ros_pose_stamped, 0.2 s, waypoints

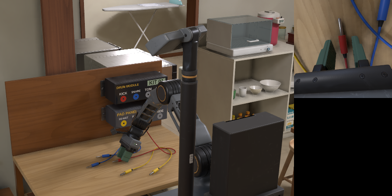R 564 89 20, 0 50 -86, 100 -1 -1, 34. Base. Camera -1197 964 987, 82 -47 -33, -49 -87 0
pose: {position: {x: 0.5643, y: 0.0890, z: 0.0201}, orientation: {x: -0.688, y: -0.677, z: -0.184, w: 0.186}}
gripper: {position: 0.0341}
base: {forward: 0.0000, left: 0.0000, turn_left: 0.000}

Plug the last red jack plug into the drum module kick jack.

pose: {position: {x: 0.5643, y: 0.0890, z: 0.0190}, orientation: {x: -0.689, y: -0.676, z: -0.183, w: 0.187}}
gripper: {position: 0.0002}
